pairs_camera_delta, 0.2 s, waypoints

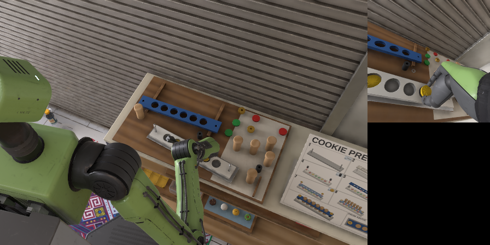R 82 124 1270, 4 53 85, 77 -56 31, 16, tips 15 25 124, 15 68 126, 7 44 67, -10 42 59. Base. Camera 1210, -4 -52 -85

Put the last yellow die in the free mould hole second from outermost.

position x=+1 y=+1 z=+3 grip=-15 thumb thumb_x=+0 thumb_y=+6 thumb_z=-1 index index_x=+1 index_y=-6 index_z=-1 middle middle_x=+0 middle_y=+0 middle_z=+0 ring ring_x=+0 ring_y=-1 ring_z=+1 | base forward=+0 left=+0 turn_left=+0.0
